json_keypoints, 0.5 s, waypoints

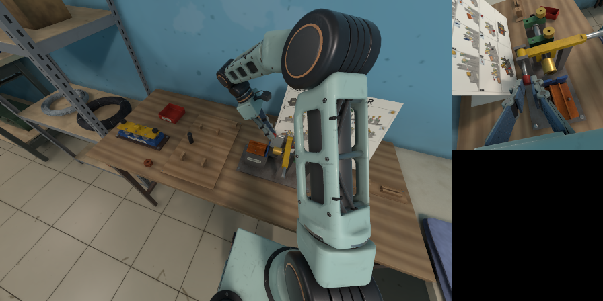R 487 149 146, 1 -64 -77, -100 -1 -1, 16. Base. Camera -10 160 641, 56 21 -80, 34 -94 0
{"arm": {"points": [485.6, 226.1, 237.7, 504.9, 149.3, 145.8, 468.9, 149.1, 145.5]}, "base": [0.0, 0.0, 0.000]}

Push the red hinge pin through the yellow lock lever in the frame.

{"arm": {"points": [485.5, 213.0, 238.5, 497.3, 137.2, 145.7, 476.9, 137.0, 145.5]}, "base": [-0.1, -0.1, 0.000]}
